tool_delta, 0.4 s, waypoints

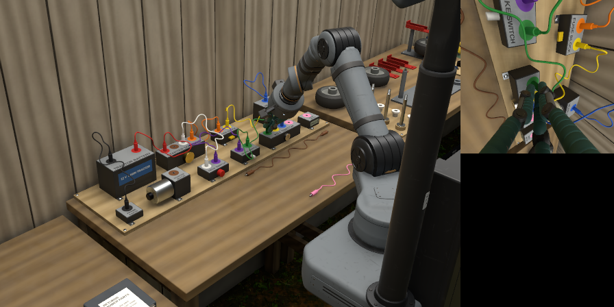R 137 852 1663, -23 80 55, -95 -30 3, 9. Base. Camera 937, 0 50 87, 100 -1 0

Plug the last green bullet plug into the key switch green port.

R504497506502504500491
